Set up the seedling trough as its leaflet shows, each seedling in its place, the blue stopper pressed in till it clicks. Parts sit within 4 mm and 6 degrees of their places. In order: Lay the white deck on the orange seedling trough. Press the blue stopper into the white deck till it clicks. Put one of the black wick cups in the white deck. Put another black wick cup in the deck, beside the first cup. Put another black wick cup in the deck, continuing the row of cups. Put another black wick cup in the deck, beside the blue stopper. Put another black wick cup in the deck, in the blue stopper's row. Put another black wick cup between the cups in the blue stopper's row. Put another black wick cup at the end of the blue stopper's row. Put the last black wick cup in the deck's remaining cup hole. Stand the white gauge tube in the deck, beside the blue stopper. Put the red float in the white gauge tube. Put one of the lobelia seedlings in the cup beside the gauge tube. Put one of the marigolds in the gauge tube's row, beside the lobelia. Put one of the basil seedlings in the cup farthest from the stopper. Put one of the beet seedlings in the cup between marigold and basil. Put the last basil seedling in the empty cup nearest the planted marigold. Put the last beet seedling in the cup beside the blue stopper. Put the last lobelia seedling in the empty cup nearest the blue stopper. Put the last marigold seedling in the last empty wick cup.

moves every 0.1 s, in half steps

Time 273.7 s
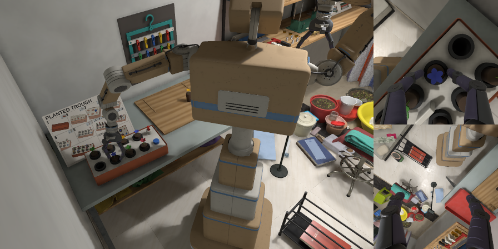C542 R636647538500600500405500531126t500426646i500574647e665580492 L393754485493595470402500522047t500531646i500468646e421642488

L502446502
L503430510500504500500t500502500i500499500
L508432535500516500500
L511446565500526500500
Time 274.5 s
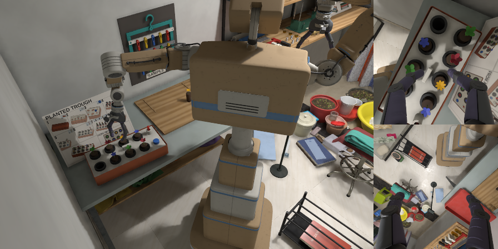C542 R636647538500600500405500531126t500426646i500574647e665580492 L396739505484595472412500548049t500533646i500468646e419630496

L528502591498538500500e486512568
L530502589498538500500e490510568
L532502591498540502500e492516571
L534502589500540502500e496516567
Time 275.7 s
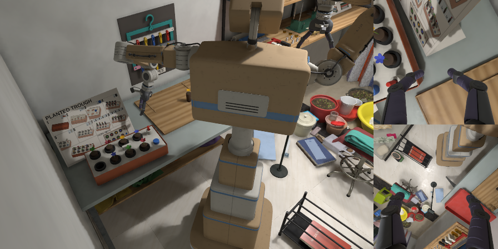C542 R636647538500600500405500531126t500426646i500574647e665580491 L419742563464593492480500598049t500533646i500468646e421639541

L559502574500540502500
L558502572500538502500
L560500572502538502500
L564500569502540502500
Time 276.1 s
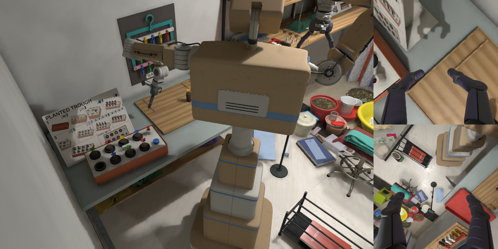C542 R636647538500600500405500531126t500426646i500574647e665580491 L433743582462592505513500599049t500533646i500468646e428643555

L566500565502540502500
L568502565502538502500e547504555
L572502564502538502500e552506554
L573500562502540502500
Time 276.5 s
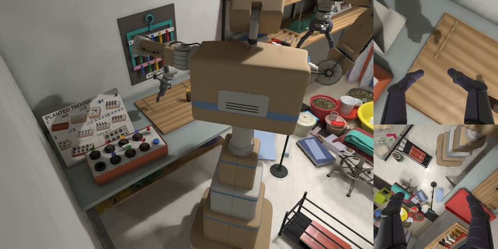C542 R636647538500600500405500531126t500426646i500574647e665580491 L445744595463592515537500593049t500533646i500468646e438644566

L575500558502540502500
L577500558502540502500
L579502555502540502500
L581502553502540502500
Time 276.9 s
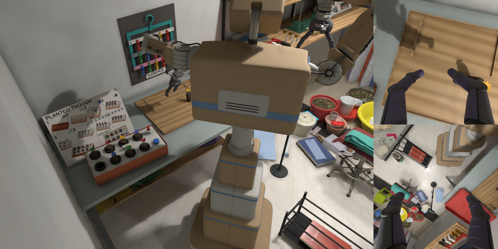C542 R636647538500600500405500531126t500426646i500574647e665580491 L463745610469591527565500576049t500533646i500468646e448646574

L580500551502538500500
L580500547504538500500
L577502544504536500500
L571504536502534502500
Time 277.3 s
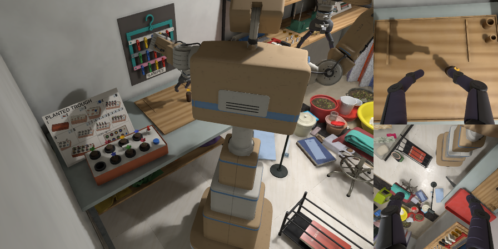C542 R637647538500600500405500531126t500426646i500574647e665580491 L480746621477591535584500555049t500533646i500468646e458648579

L554504528502526500500
L538504518502518500500
L519506508502510500500
L508508501
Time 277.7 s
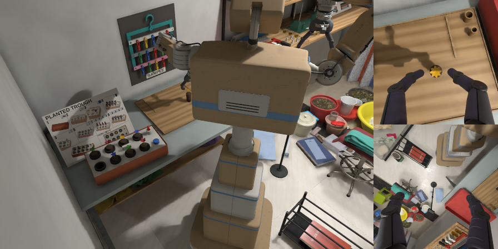C542 R637647538500600500405500531126t500426646i500574647e665580491 L489748626481590539591500542049t500533646i500468646e463649582

hold
hold
hold
hold
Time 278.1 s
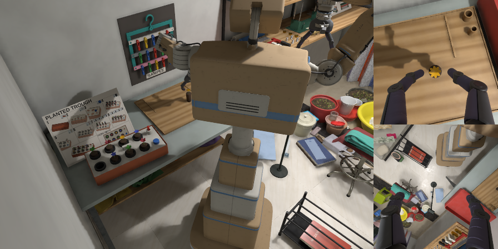C542 R637647538500600500405500531126t500426646i500574647e665580491 L489749626482590539591500542049t500533646i500468646e463650582

hold
L498496496
hold
hold
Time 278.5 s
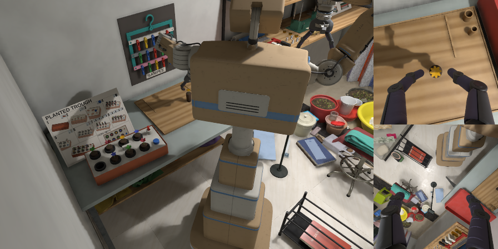C542 R637647538500600500405500531126t500426646i500574647e665580491 L489748626482590539591500542049t500533646i500468646e463650581

hold
L498514498
L496532498e516516502
L496542496
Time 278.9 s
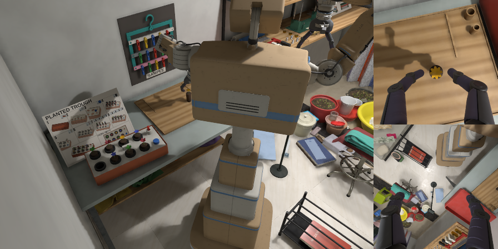C542 R637647538500600500405500531126t500426646i500574647e665580491 L489751626482590539591500542049t500533646i500468646e464651582

L498538498502500500500t500495500i500505500
L500528498
L500518496t500495500i500505500
L500508496t500495500i500505500
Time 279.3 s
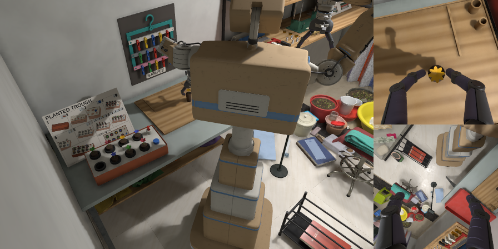C542 R637647538500600500405500531126t500426646i500574647e665580491 L488759626481590540591500542040t500528646i500472646e467656581

Lt500495500i500505500
Lt500495500i500505500
Lt500499500i500501500
L500494498t500495498i500507498
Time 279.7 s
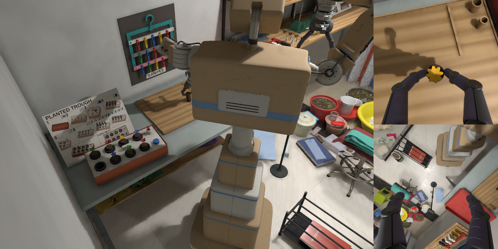C542 R637647538500600500405500531126t500426646i500574647e665580491 L488760626482590540591500542034t500525646i500475647e467656581

L500488498t500490496i500515495
L500474496t500486495i500520493
L497450494500498500500t500488496
L489428491500496500500t500488496
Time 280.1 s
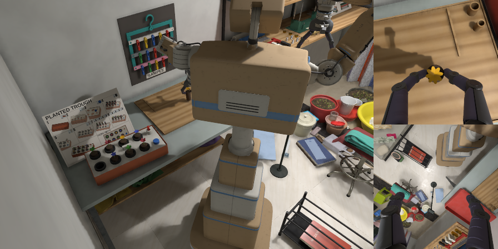C542 R637647538500600500405500531126t500426646i500574647e665580491 L488755626482590540590500543031t500523645i500476646e464653581

L465420480500486500500
L440428465500476500500
L422444454500468500500
L412460448498464500500
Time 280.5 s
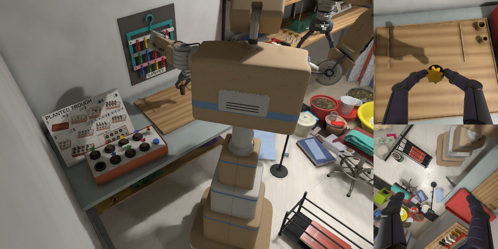C542 R637647538500600500405500531126t500426646i500574647e665580491 L477740620476590537583499556031t500523645i500476646e453644577

L409474442498462502500
L408482436498460502500
L412488437500460502500
L410488434500460500500
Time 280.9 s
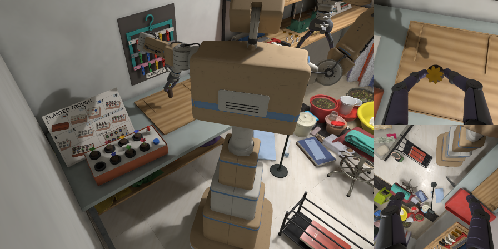C542 R636647538500600500405500531126t500426646i500574647e665580491 L457736607467590529564499576031t500523645i500476646e441642569

L413488429498460500500
L417488429498462500500
L419488427498462502500
L421488422498460502500
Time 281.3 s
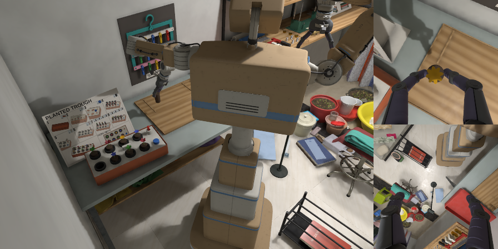C542 R636647538500600500405500531126t500426646i500574647e665580491 L439734592460590518540499592031t500523645i500476646e430641557

L423488422500462502500
L425488420500462500500
L426488418500462500500
L430488415498460500500
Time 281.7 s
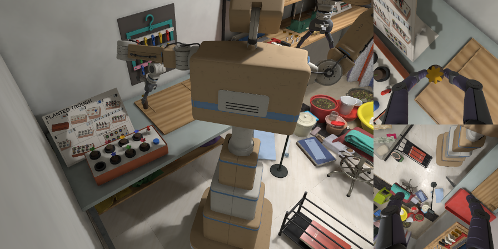C542 R636647538500600500405500531126t500426646i500574647e665580491 L422733575457590506513499599031t500523645i500476646e421639542

L434488415498462500500
L436488413500462502500
L437488408500462502500e486474433
L441488408500462500500e491462443
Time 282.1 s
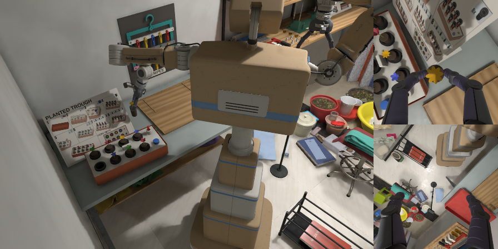C542 R636647538500600500405500531126t500426646i500574647e665579491 L408731556457590493484500599031t500523645i500476646e417635526

L441488406500462500500
L443486406500462500500
L447486401500462500500
L450488399500462500500e505478435
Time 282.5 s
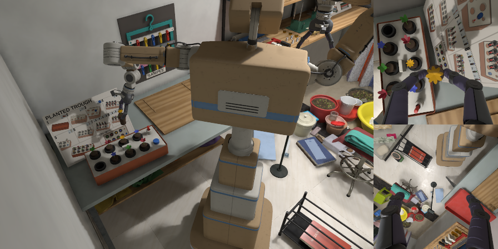C542 R636647538500600500405500531126t500426646i500574647e665580491 L396729536461590482458500591031t500523645i500476646e416627512

L452488399500460502500e507484437
L456488398500460500500e509484441
L458488396500462500500e510486449
L460488394498462500500e512488450
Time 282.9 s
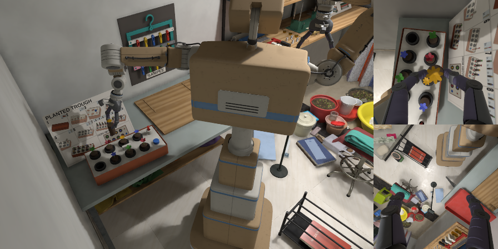C542 R636647538500600500405500531126t500426646i500574647e665580491 L386727514467590471434500575031t500523645i500476646e418624500

L464488395500462500500e513492454
L468490393500462500500e511500458
L470498395500462500500e508510467
L472508394500462502500
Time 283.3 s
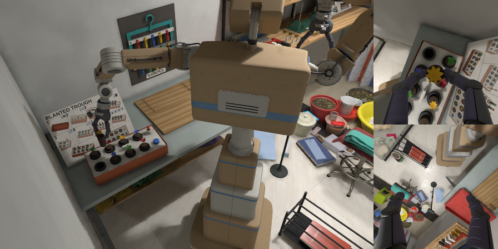C542 R636647538500600500405500531126t500426646i500574647e665580491 L379726492477590463415500553031t500523645i500476646e421624491

L477522408498468502500
L483536425498474500500e499548490
L491544455500484500500
L498540478
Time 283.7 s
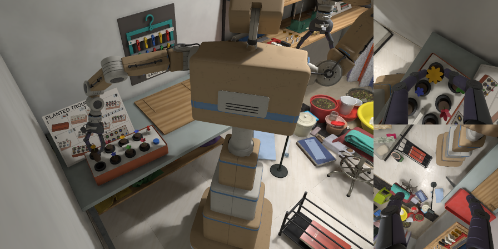C542 R636647537500600500405500531126t500426646i500574647e665580491 L376732476485590459407500536031t500523645i500476646e421633488

L501526494
L502512500500500502500
L502504500
hold
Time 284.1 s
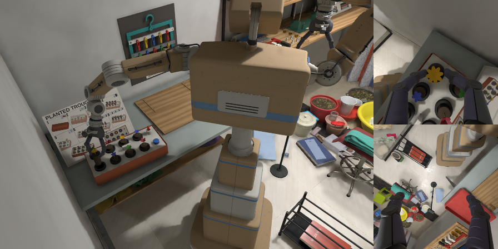C542 R636647538500600500405500531126t500426646i500574647e665580491 L375738475485590459406500535031t500523645i500476646e421636489

hold
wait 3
L504496500
hold
L504498500
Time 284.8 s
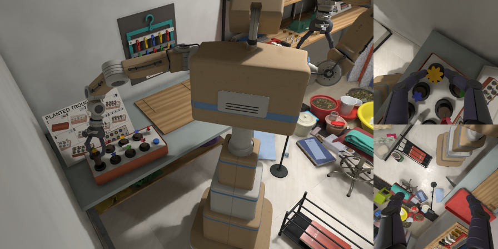C542 R636647537500600500405500531126t500426646i500574647e665580491 L376738475484590459406500535031t500523645i500476646e421636488

hold
hold
L500512498
L498530498
L498544498e501552506
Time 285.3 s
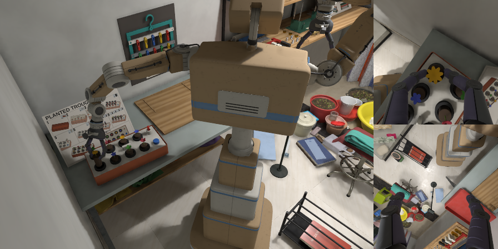C542 R636647537500600500405500531126t500426646i500574647e665580491 L376741475485590459406500535031t500523645i500476646e420639490

L500552500e508566499
L502552500e510566501
L504544498e509554505
L502526498e505538506
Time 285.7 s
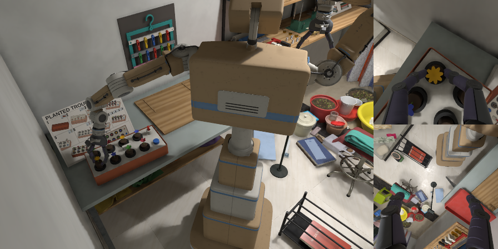C542 R636647537500600500405500531126t500426646i500574647e665579491 L375753475485590459406500535031t500523645i500476646e422652490

L502514500t500491497i500515495e504524502
L502506500t500497499i500505499e504516500
Lt500501500i500499500e504510498
L502498498t500503500i500497500
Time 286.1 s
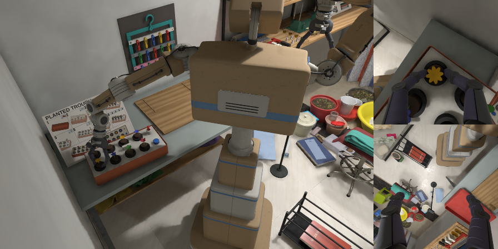C542 R636647537500600500405500531126t500426646i500574647e665579491 L375755475485590459406500535033t500525646i500475646e423655490

Lt500505500i500495500
Lt500506500i500494500
Li500493500
Li500494501
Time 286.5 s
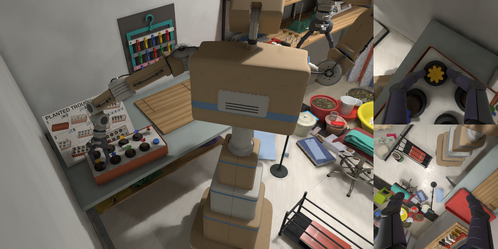C542 R636647538500600500405500531126t500426646i500574647e665579491 L375755475485590459406500535043t500531646i500471646e423655490

L502488500i500495501
L502474500i500500501
L502452500i500502500
L502432504
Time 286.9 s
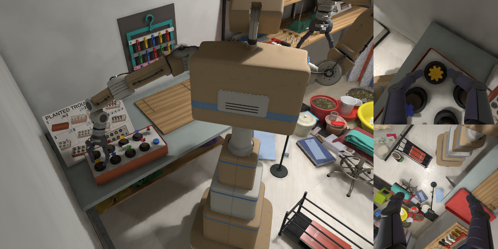C542 R636647538500600500405500531126t500426646i500574647e665579491 L375750475484590459406500535047t500531646i500468647e423651488

L506418519506500497500
L510416539509498495500t500507501i500494500
L515426559513498492500t500519501i500482500
Re498500500 L517440575517500492500t500529500i500471500e493444513
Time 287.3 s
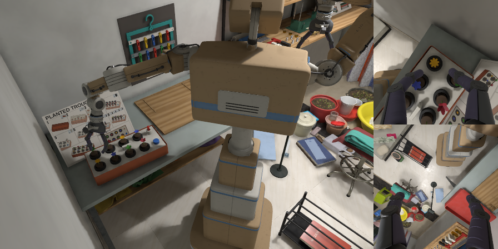C542 R636647537500600500405500531126t500426646i500574647e665579491 L377734483487592464406500534059t500539647i500463647e422638485

L517456581519500492500t500535500i500464500e492450519
L519468574519500492500t500524500i500473499e494466519
L515476561515500492500t500512500e496478515
L511482543511500495500t500504499i500495499e496482515
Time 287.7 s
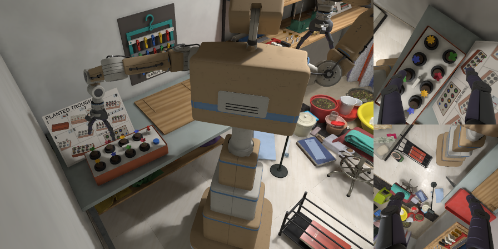C542 R636647538500600500405500531126t500426646i500574647e665580491 L380727499491597476406500535126t500573647i500428647e421630488

L507486529510498497500e497484510
L507490523
L505494511504500498500
hold
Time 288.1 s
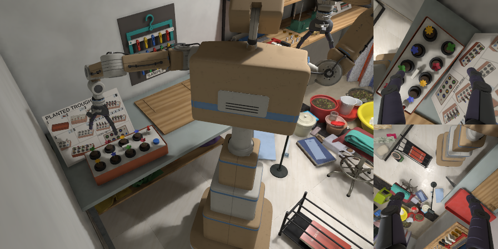C542 R636647538500600500405500531126t500426646i500574647e665579491 L381725504493598480406500534126t500574646i500426646e421628489

hold
L502496498
hold
hold
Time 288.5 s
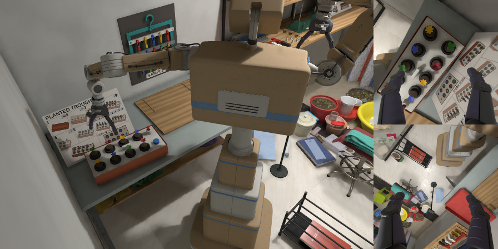C542 R636647538500600500405500531126t500426646i500574647e665579491 L381725504494598481406501534126t500575646i500426646e421628489

hold
hold
hold
hold
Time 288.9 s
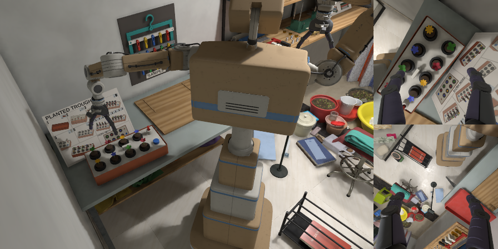C542 R636647538500600500405500531126t500426646i500574647e665579491 L381725504494598481406501534126t500575646i500426646e421628489

done
